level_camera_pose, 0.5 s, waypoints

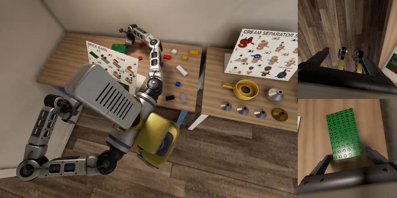R -286 885 898, -46 88 5, 12 0 99, 110. L -497 739 234, 0 100 0, 51 0 86, 110. Base. Camera 907, -9 92 39, 100 10 0
R428721474454588505512500599110 L376685308500600500551500586110 B500500500

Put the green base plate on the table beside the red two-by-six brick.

R428723474453588505511500599110
